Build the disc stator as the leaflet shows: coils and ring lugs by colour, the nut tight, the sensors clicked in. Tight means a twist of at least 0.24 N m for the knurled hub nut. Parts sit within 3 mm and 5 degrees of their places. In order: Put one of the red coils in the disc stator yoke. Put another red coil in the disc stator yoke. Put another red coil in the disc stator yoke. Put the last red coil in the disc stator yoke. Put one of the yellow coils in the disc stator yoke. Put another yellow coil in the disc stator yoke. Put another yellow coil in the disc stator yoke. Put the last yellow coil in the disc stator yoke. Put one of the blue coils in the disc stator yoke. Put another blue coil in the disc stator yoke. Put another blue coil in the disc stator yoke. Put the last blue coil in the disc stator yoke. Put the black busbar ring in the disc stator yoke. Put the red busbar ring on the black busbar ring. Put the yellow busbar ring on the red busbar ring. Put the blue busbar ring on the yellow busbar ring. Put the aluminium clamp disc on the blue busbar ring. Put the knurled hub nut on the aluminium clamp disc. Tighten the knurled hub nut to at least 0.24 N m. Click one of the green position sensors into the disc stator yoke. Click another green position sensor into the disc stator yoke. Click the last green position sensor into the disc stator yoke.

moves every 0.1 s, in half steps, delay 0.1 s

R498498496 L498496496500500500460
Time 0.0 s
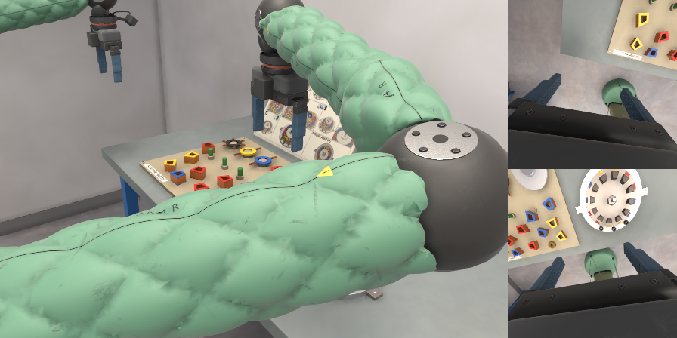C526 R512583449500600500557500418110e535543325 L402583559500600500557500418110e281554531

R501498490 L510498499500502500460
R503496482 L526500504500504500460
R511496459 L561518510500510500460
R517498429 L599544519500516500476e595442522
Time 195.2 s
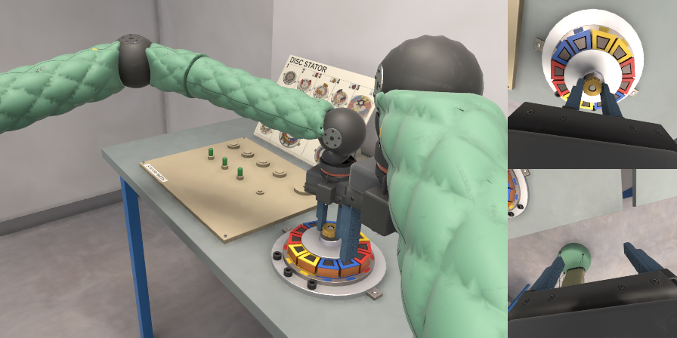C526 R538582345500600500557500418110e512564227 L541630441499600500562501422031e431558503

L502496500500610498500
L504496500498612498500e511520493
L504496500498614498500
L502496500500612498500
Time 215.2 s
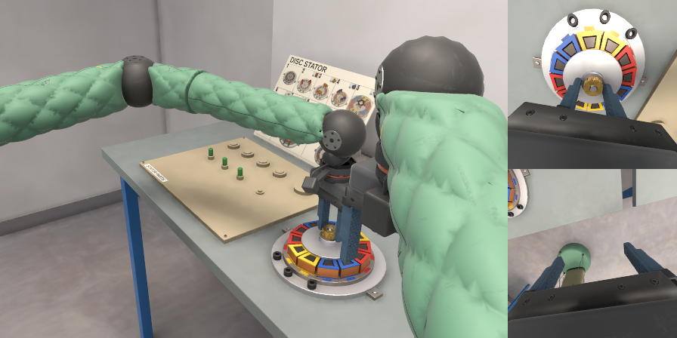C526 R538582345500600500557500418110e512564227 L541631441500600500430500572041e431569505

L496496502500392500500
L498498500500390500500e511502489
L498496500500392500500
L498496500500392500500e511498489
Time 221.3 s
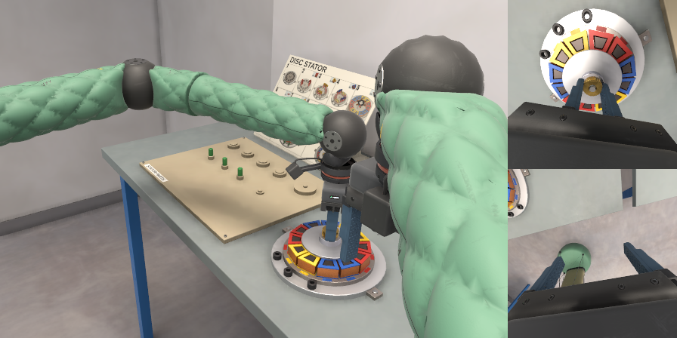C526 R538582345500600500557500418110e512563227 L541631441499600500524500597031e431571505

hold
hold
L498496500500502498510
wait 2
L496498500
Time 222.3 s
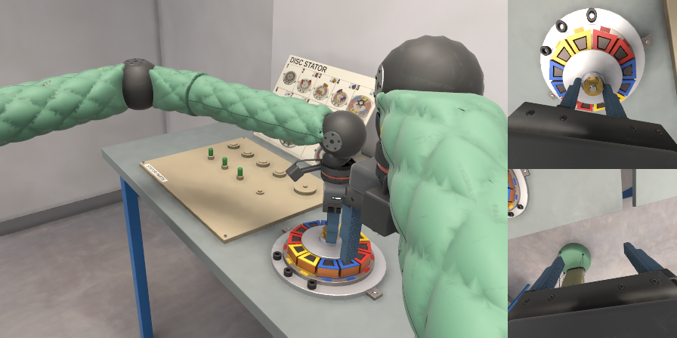C526 R538583345500600500557500418110e512564227 L541631441500600500499500600041e431571505

L498496502500404500500
L496496502500424500500e509498491
L496498500500448500500
L496496500500474500500
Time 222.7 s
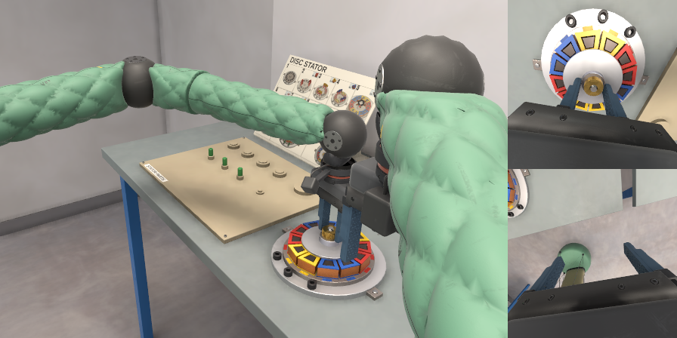C526 R538582345500600500557500418110e512564227 L541631441500600500441500581041e431569504

hold
hold
L498498500500502498460
hold
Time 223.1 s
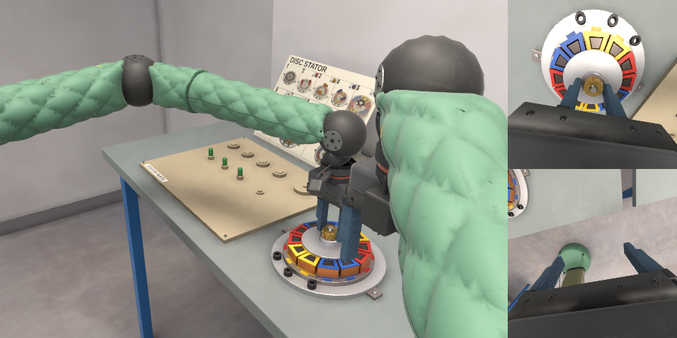C526 R538582345500600500557500418110e512564227 L541631441500600500435500576041e431569505

L498498500500500500500
hold
hold
L498498498500512500500
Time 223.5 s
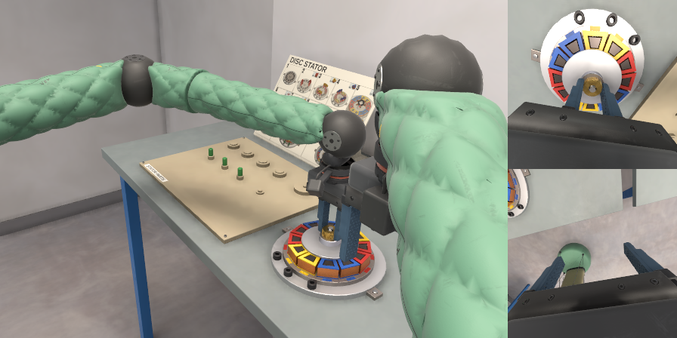C526 R538582345500600500557500418110e512564227 L541631441500600500435500576031e431569504

L498498498500528500500
L500498498498538498500
L500498498498540498500
L498498498500540500500
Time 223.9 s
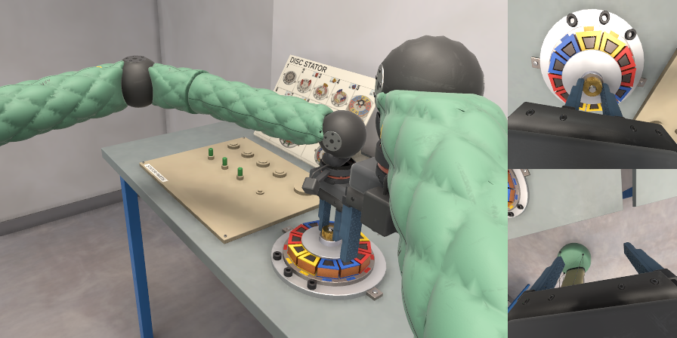C526 R538582345500600500557500418110e512564227 L541631441500600500448500585031e431570505

L498496498500542500500e509506491
L500496498500542498500
L500496498498540498500
L498496498498532500500
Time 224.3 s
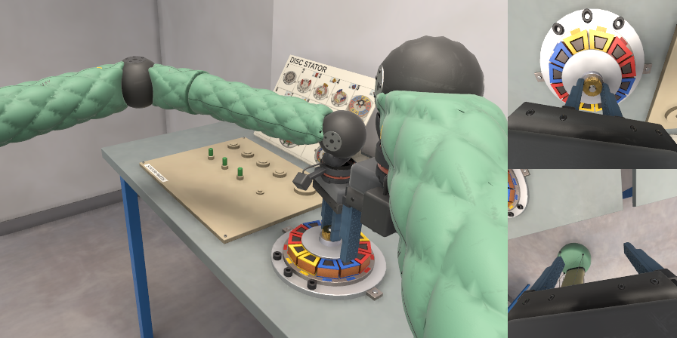C526 R538583345500600500557500418110e512564227 L541631441500600501476499597031e431570505

L496498498500524500500
L496498498500518500500
L498498498500514500500
L498496498500514500500
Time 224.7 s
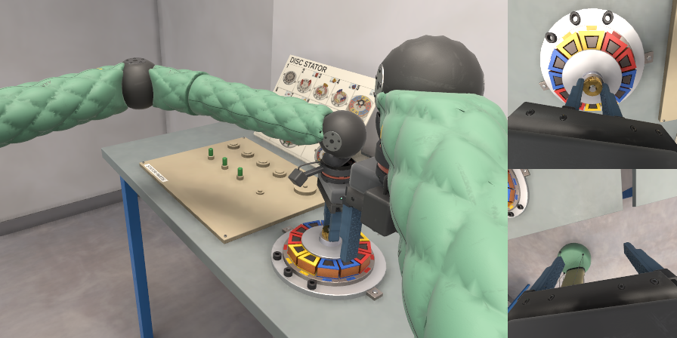C526 R538582345500600500557500418110e512564227 L541631441500600500491500600031e431571505

L498496498500516500500e509502491
L498496498498526498500
L498496498498534498500
L496498500500532500500
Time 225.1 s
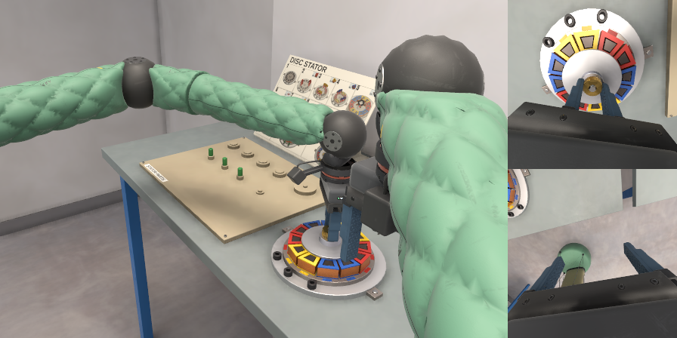C526 R538582345500600500557500418110e512564227 L541631441500600500505500600032e431571505

L498498500500522500500
L498498500500516500500
L498498500500514500500
L498496500500514500500
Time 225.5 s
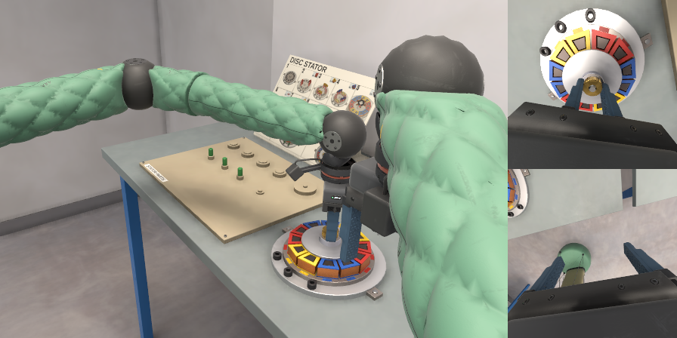C526 R538582345500600500557500418110e512564227 L541631441500600500519500598032e431571505

L498496500500514500500
L496496500500510498500
hold
L496496500500502500500
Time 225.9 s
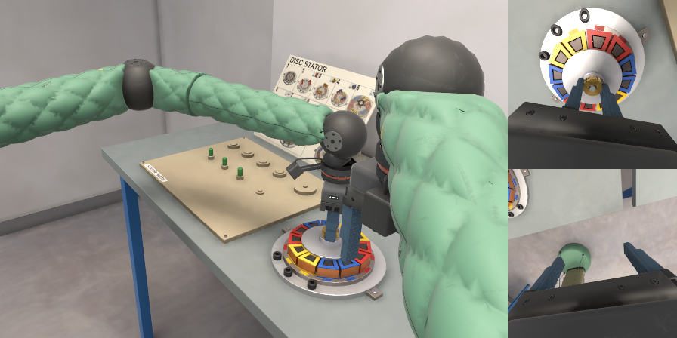C526 R538583345500600500557500418110e512564227 L541631441500600500527500596031e431571505

hold
hold
L496496500500500500510
hold
hold
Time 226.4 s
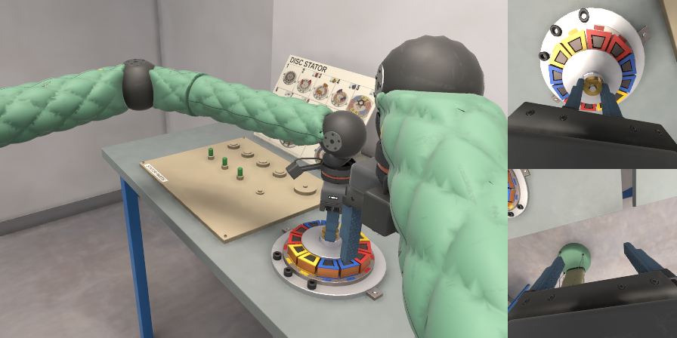C526 R538582345500600500557500418110e512564227 L541631441500600500527500596036e431571505

hold
L498498502500498500500
L498498500500466500500e509502491
L498498500500424500500
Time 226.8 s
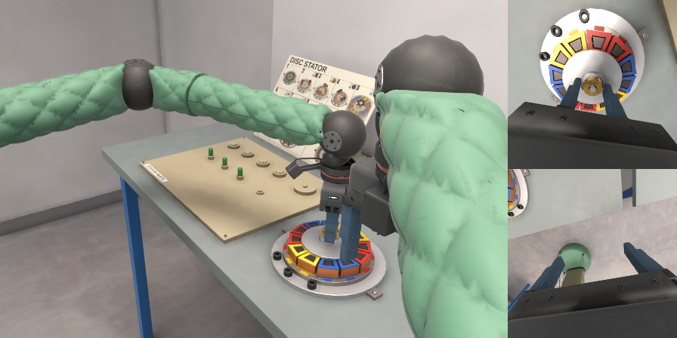C526 R538582345500600500557500418110e512564227 L541632441500600500518500598041e431571505

L498496500500398500500e509502491
L496498502500394500500
L496496502500410498500e507498492
L496498500500432500500
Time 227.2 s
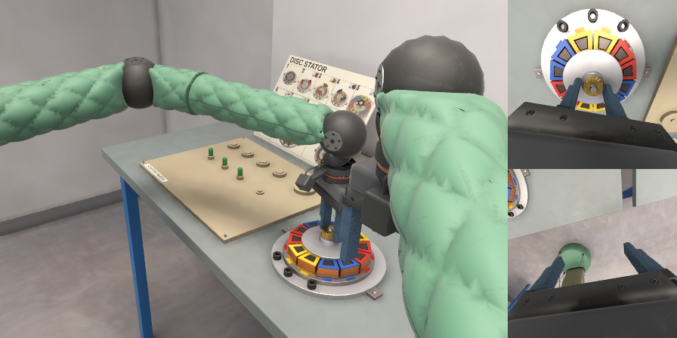C526 R538583345500600500557500418110e512564227 L541632441500600500450500587041e431570505

L498496500500460500500
hold
L496496502500498500500
L496496502500500500460
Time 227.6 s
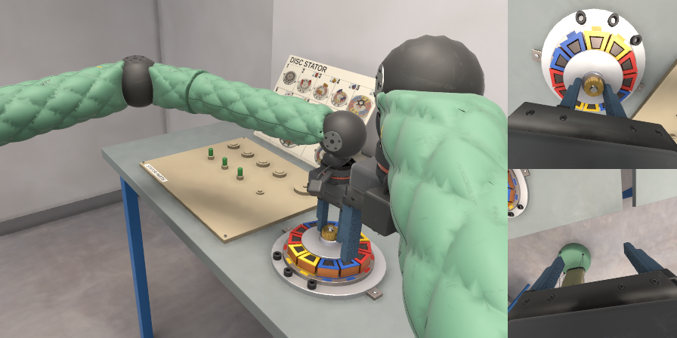C526 R538582345500600500557500418110e512564227 L541631441500600500435500576041e431569504

hold
L498498500
hold
hold
L498498498500512500500
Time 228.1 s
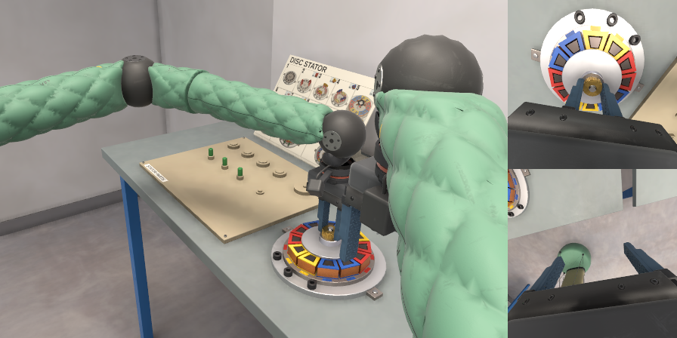C526 R538582345500600500557500418110e512564227 L541631441500600500435500576031e431569505

L498498498500528500500
L498498498500538498500
L500498498498542498500e511506491
L500498498498542500500
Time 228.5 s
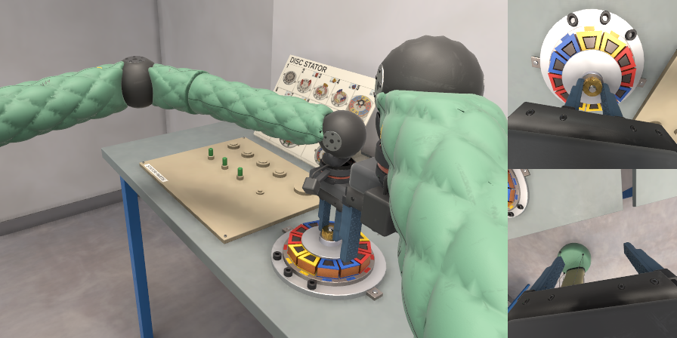C526 R538582345500600500557500418110e512564227 L541631441500600500450500587032e431570505

L498498498500540500500
L498498498500540500500
L498498498500542500500
L498498498498534500500
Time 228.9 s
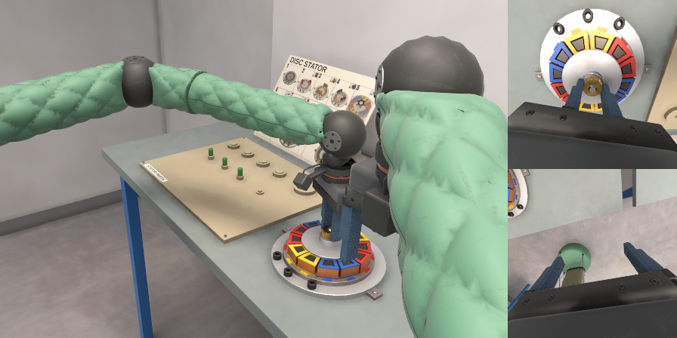C526 R538583345500600500557500418110e512564227 L541631441499600500476500597032e431570504

L498498498498522498500
L498498498500516498500
L496498498500516500500
L498496498500516500500
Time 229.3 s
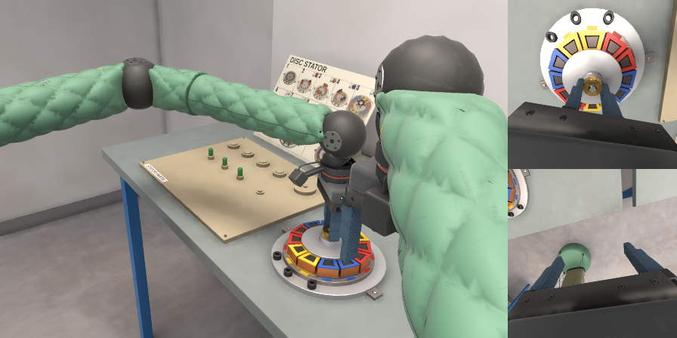C526 R538582345500600500557500418110e512564227 L541631441500600500491500600031e431571505

L498496498500516500500
L498496498500524498500e507504492
L498496498498534498500
L498496500500532500500
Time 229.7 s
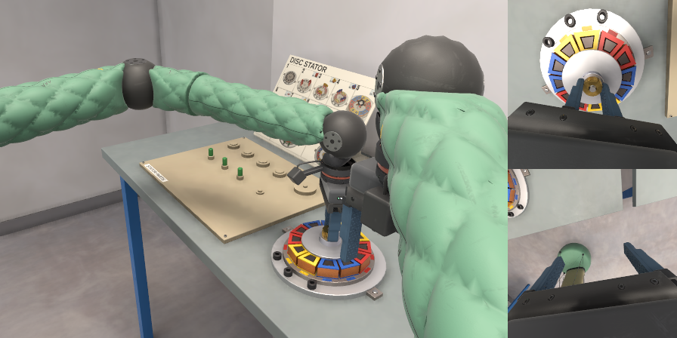C526 R538583345500600500557500418110e512565227 L541631441500600500504500600032e431571505

L498496500500522500500
L496498498500516500500
L496498500500516500500
L496498500500514500500
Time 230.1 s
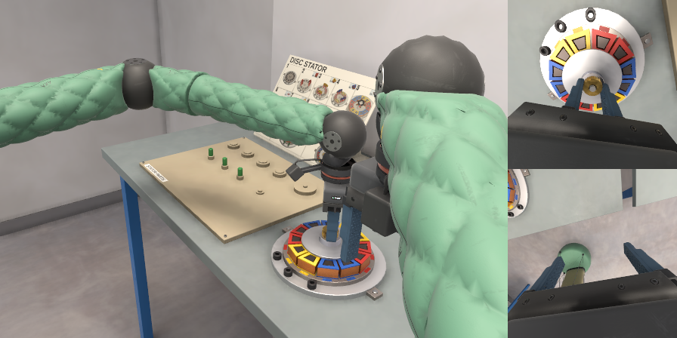C526 R538582345500600500557500418110e512564227 L541631441500600500519500598032e431571505

L498498500498514500500
hold
hold
L498496500500502500510
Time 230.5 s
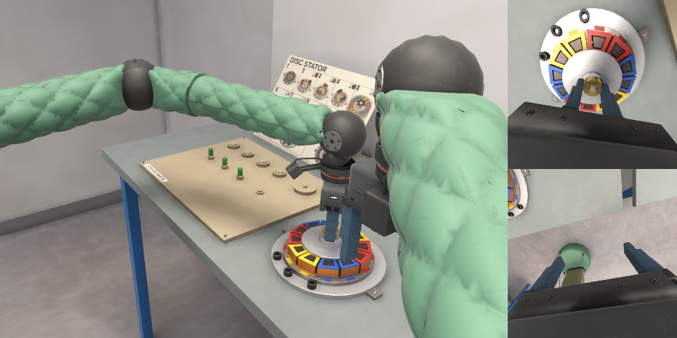C526 R538582345500600500557500418110e512564227 L541631441500600500527500596031e431571505

hold
hold
hold
L496498500500496498500
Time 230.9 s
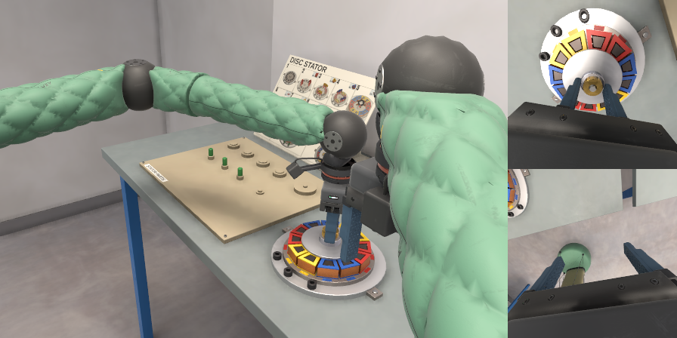C526 R538583345500600500557500418110e512564227 L541631441499600500527500596041e431571505

L496498500500464498500e511502491
L496496502500424500500
L498496502500398500500e509498491
L498500500500394500500
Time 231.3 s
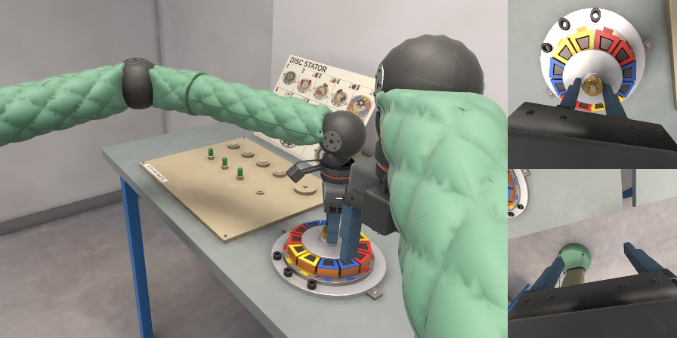C526 R538582345500600500557500418110e512564227 L541631441500600500491500600041e431570505

L498496500500412500500
L496496500500432500500e509500491
L496496502500460500500
hold
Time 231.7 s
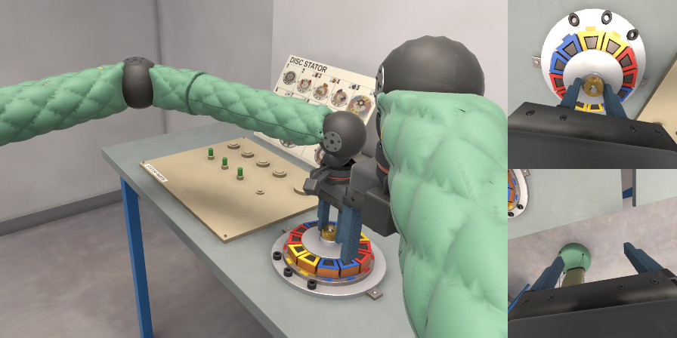C526 R538583345500600500557500418110e512564227 L541631441500600500437500578041e431569505

hold
L498498500500500500460
hold
hold
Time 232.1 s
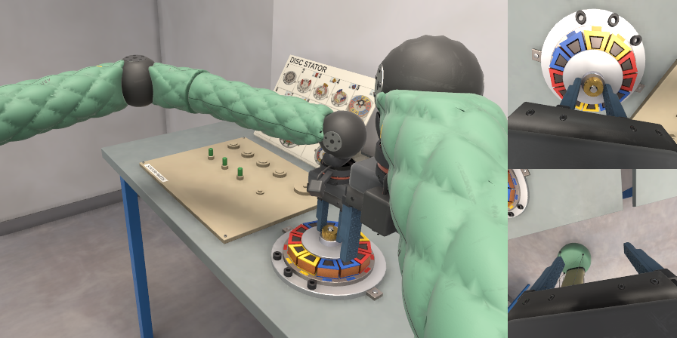C526 R538582345500600500557500418110e512564227 L541632441500600500435500576035e431569504

L496496500
L498496498500502500500
L498496498500514500500
L498496498500530498500
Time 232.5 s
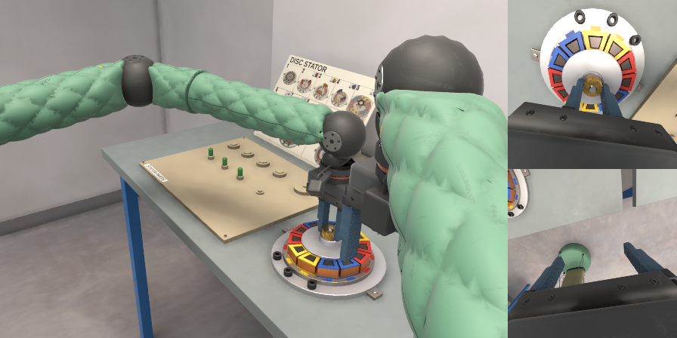C526 R538582345500600500557500418110e512564227 L541632441499600500437499578032e431569504

L498496498500538498500
L500496498500540500500
L500496498500532500500
L500496498498522500500
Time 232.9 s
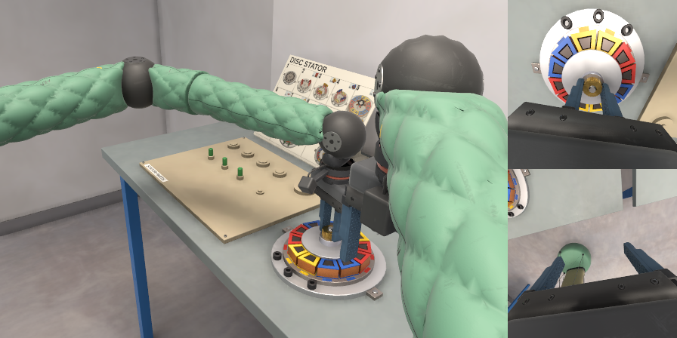C526 R538582345500600500557500418110e512564227 L541632441500600500458499591031e431570505

L498496498498516500500
L498496498500516498500
L498496498500516498500e507502492
L498496498500516498500
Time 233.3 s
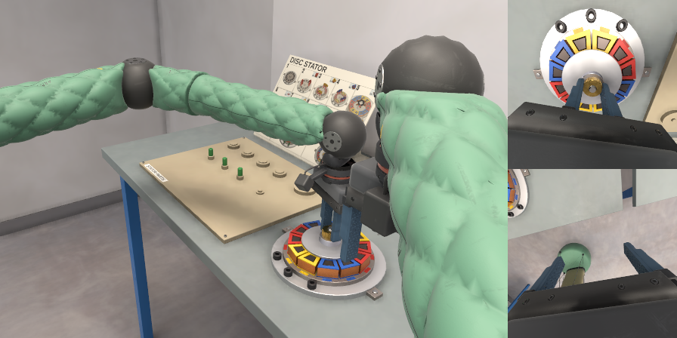C526 R538582345500600500557500418110e512564227 L541632441500600500467500594031e431570505

L498496498500516500500
L498496498500516500500
L498496498498516500500
L498496498498516500500
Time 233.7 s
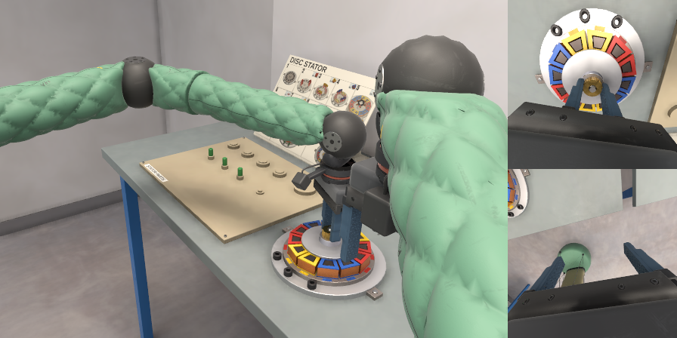C526 R538582345500600500557500418110e512564227 L541632441500600500476500597031e431570505

L498496498500516500500
L498496498500516498500
L498496498500522498500
L498496498498532500500
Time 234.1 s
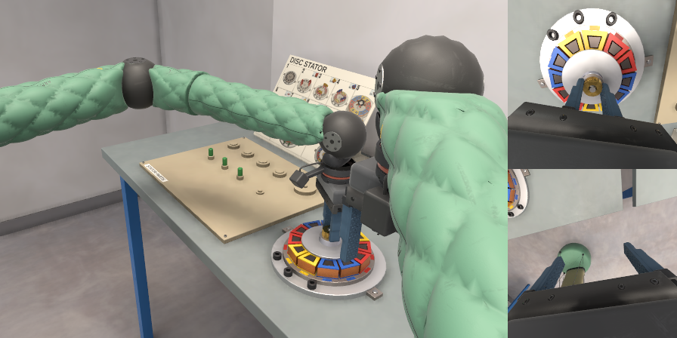C526 R538582345500600500557500418110e512564227 L541632441500600500488500599031e431571505

L498496498498538500500e513506489
L498496498500542500500
L498496498500534498500
L496496500500522498500
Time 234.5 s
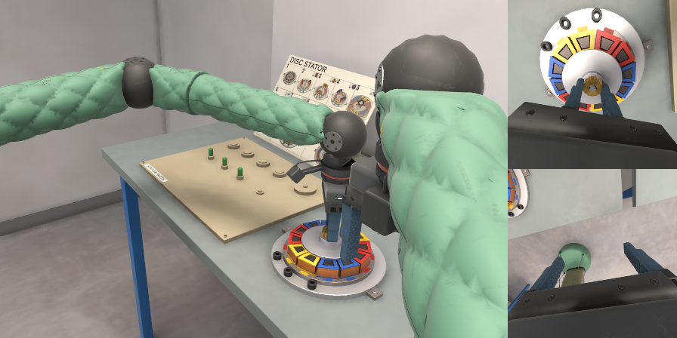C526 R538583345500600500557500418110e512564227 L541632441500600500512500599032e431570505

L496496500500516500500
L498496500500516500500
L498496500500516500500
L498496500498514500500
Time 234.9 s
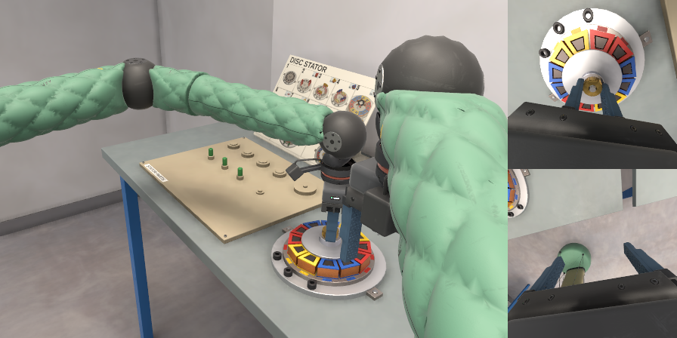C526 R538582345500600500557500418110e512564227 L541632441500600500523500597031e431571505

L496496500498510500500
hold
hold
L498496500500500500510
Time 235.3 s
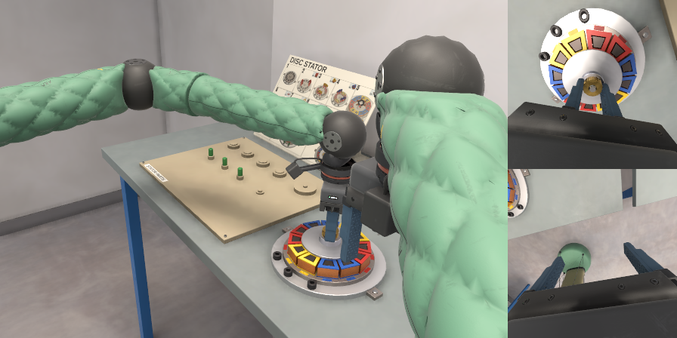C526 R538582345500600500557500418110e512564227 L541632441500600500527500596031e431571505

hold
hold
hold
L496498500500484500500
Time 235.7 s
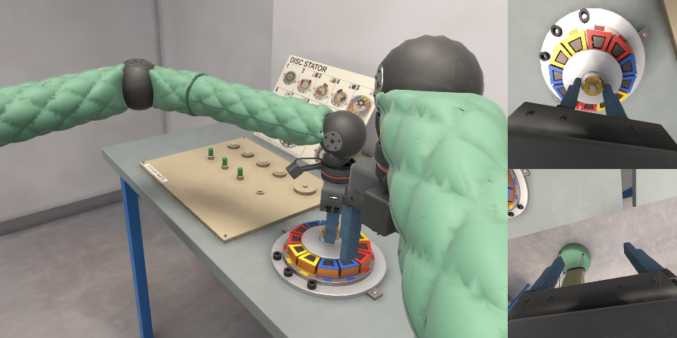C526 R538582345500600500557500418110e512564227 L541631441500600500527500596041e431571505

L496498500500444500500e509500491
L496498502500410498500
L498496502500394500500
L496496500500398500500e509504491
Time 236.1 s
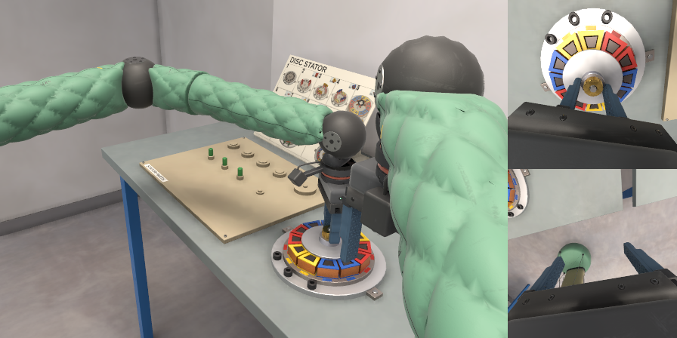C526 R538582345500600500557500418110e512564227 L541632441500600500472500596041e431571505

L498496500500422500500
L498496500500446500500
L496498500500474500500
hold
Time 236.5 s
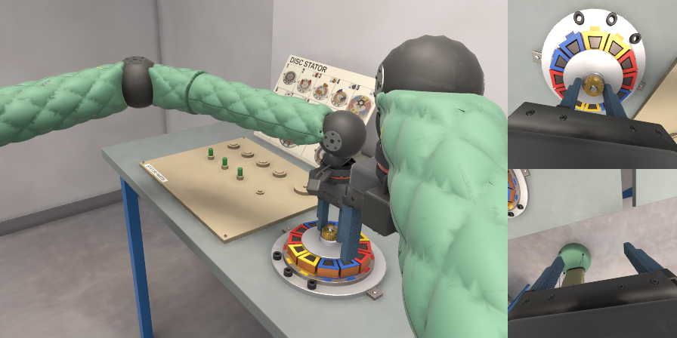C526 R538582345500600500557500418110e512564227 L541631441500600500435500576041e431570505

hold
L498498500500500500460
hold
hold
hold
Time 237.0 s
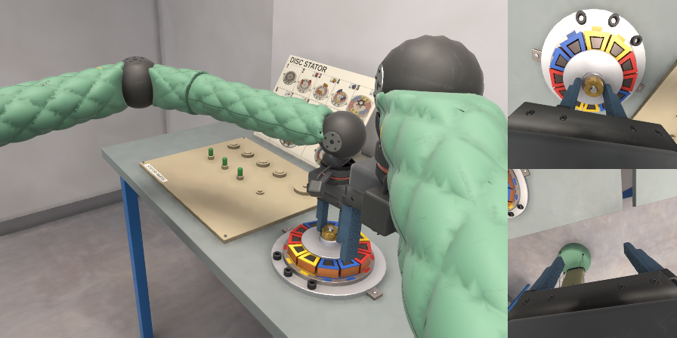C526 R538582345500600500557500418110e512564227 L541632441500600500435500576034e431570505

hold
hold
L498496498500502500500
L498496498500514500500
L498496498500528500500e509502491
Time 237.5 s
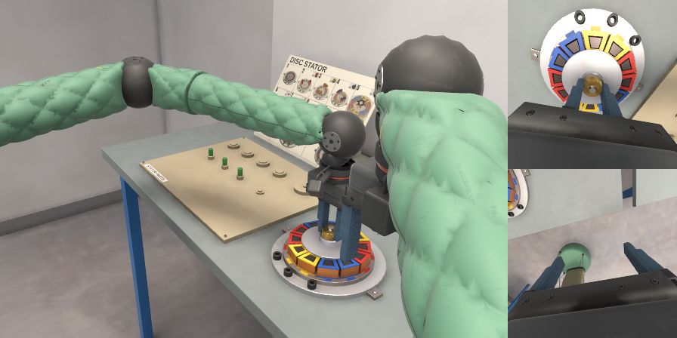C526 R538582345500600500557500418110e512564227 L541632441500600500435500576031e431570505

L500496498500538498500
L500496498500540498500
L500496498498532500500
L498496498498522500500
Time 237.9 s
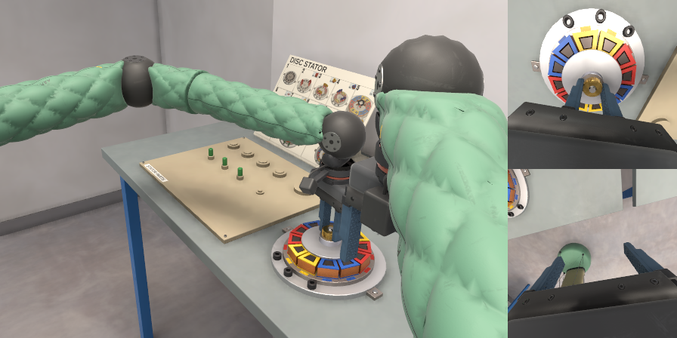C526 R538582345500600500557500418110e512564227 L541632441500600501456499590032e431570505

L498496498500516498500
L498496498500516498500
L498496498500514500500
L498496498500516500500
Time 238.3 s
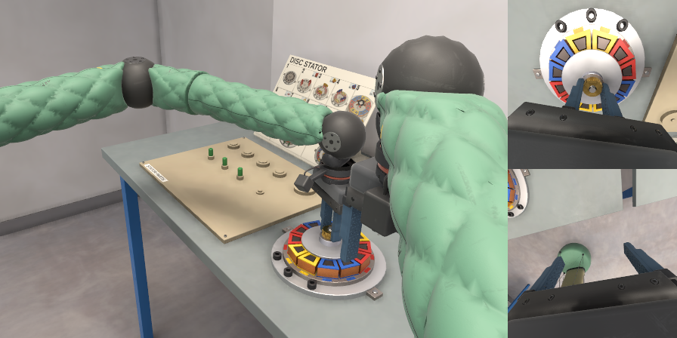C526 R538582345500600500557500418110e512564227 L541632441500600500466500594031e431570505

L498496498498524500500
L498496498498532500500e513506489
L498496498500532500500
L498496498500524498500
